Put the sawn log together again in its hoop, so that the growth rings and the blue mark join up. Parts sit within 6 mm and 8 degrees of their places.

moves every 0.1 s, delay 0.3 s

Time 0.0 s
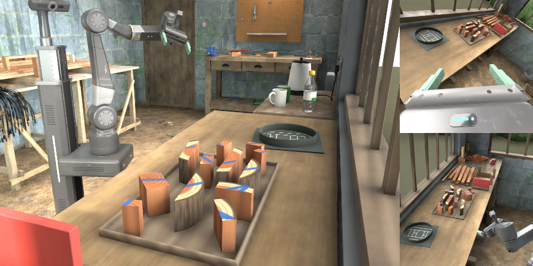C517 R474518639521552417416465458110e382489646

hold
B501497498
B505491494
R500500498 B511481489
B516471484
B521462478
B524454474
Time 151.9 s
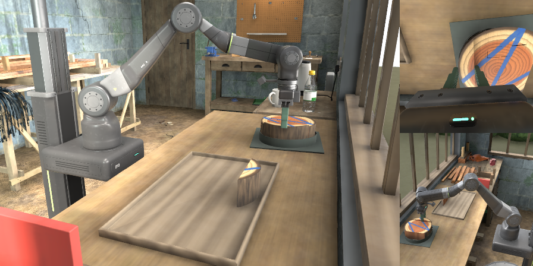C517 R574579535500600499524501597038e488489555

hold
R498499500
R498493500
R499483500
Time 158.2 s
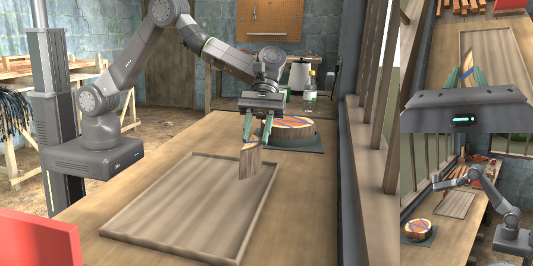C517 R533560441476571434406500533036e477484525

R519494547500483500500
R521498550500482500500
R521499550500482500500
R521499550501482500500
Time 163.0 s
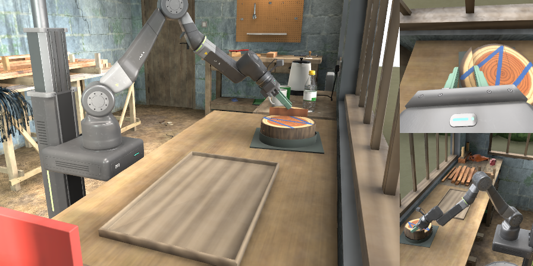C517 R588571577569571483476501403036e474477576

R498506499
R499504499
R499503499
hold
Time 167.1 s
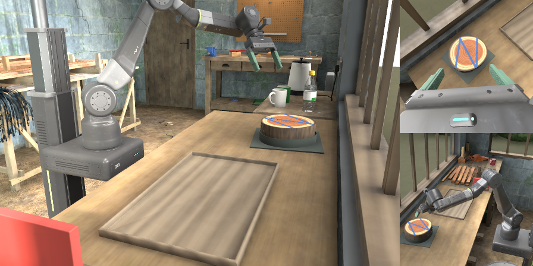C517 R566535580532582453418500443110e461469583

hold
hold
hold
hold
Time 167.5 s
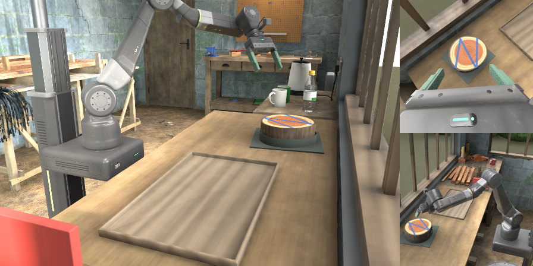C517 R567535580532582453418500443110e461469583

hold
hold
hold
hold
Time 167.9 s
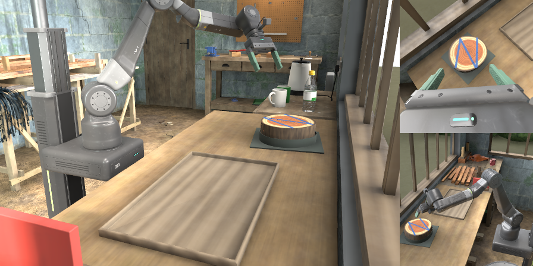C517 R567535580532582453418500443110e461469583

done
